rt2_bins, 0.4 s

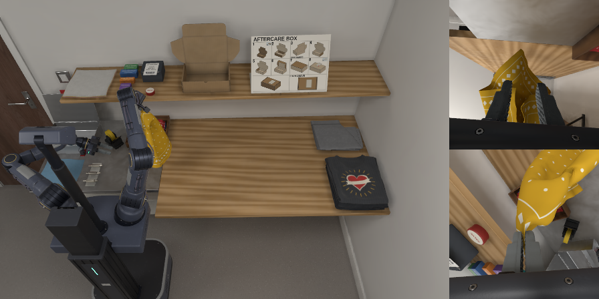R 443 -225 1317, 57 0 -82, -72 49 -49, 3. L 453 42 971, -1 -88 -47, 100 -1 0, 30. Base. Camera -845 -709 2449, 66 3 -75, 1 -100 -3

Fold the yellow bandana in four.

0 128 130 131 128 127 128 254 128 129 128 127 128 128 185 128 128 128
